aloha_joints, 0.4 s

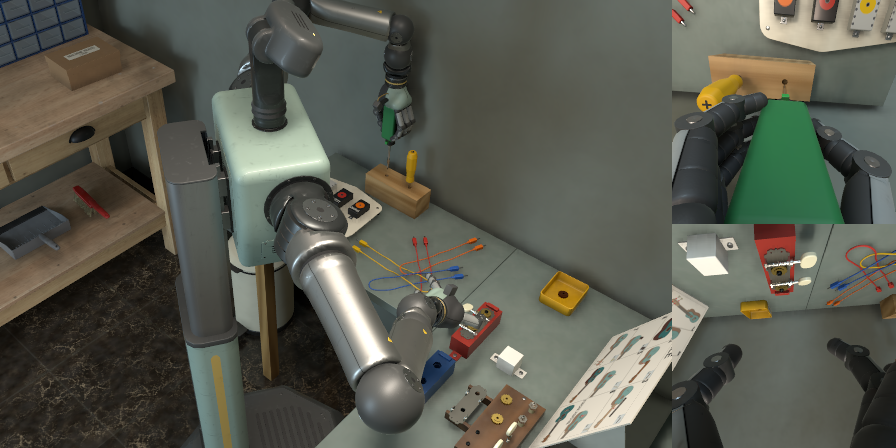R joints 71 89 -118 144 6 -29 -25, 425 -204 186, 68 44 -59, -54 84 0, 79, tips 0 -49 145, 23 103 129, 0 48 146, -23 98 133. L joints 124 65 -130 101 -79 14 65, 483 436 228, -2 -3 -100, -54 84 -2, 36, tips 0 27 145, 23 -23 146, 0 -26 146, -23 -23 146. Torso joints 795. Base. Camera -156 -1132 1346, 22 72 -66, 96 -28 2
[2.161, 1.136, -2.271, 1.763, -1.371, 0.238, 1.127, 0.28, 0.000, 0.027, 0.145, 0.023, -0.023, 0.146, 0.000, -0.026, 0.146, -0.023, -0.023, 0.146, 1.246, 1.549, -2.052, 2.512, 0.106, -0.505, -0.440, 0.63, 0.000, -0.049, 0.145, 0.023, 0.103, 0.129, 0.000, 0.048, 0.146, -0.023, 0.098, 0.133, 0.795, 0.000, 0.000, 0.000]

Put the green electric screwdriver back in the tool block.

[2.153, 1.135, -2.269, 1.766, -1.366, 0.234, 1.133, 0.17, 0.000, -0.003, 0.132, 0.023, -0.007, 0.141, 0.000, -0.008, 0.140, -0.023, -0.007, 0.141, 1.245, 1.553, -2.052, 2.510, 0.107, -0.499, -0.443, 0.63, 0.000, -0.049, 0.145, 0.023, 0.103, 0.129, 0.000, 0.048, 0.146, -0.023, 0.103, 0.129, 0.795, 0.000, 0.000, 0.000]
